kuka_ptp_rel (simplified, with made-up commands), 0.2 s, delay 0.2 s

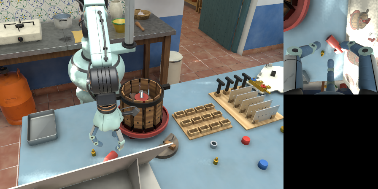R joints 8 42 72 1 58 27, 594 -86 95, 0 0 -100, 81 -58 0, 55, tips 0 -35 147, 31 18 146, -31 18 147. Torso joints 280. Base. Camera 1129 -180 687, -75 29 -59, 36 93 1

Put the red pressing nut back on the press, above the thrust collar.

PTP_REL {A1 0.09, A2 0.60, A3 -0.20, A4 0.19, A5 -0.13, A6 2.65}
GRIP(55.8)
